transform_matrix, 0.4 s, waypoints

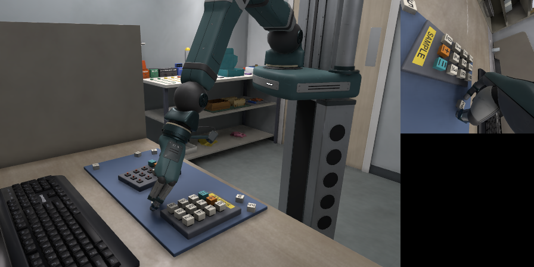R 555 415 28, 38 -23 -90, 25 96 -14, 15, tips 15 26 124, 16 68 126, 7 44 74. Camera 586 1008 365, -21 -93 -30, -98 22 0
matrix: -0.892 0.250 0.376 0.555 0.172 0.958 -0.230 0.415 -0.418 -0.141 -0.898 0.028; gripper: 0.015; thumb: 0.015 0.026 0.124; index: 0.016 0.068 0.126; middle: 0.007 0.044 0.074

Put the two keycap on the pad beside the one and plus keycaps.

matrix: -0.892 0.251 0.375 0.557 0.173 0.958 -0.230 0.415 -0.417 -0.140 -0.898 0.027; gripper: 0.008; thumb: 0.015 0.031 0.124; index: 0.016 0.062 0.126; middle: 0.007 0.044 0.075
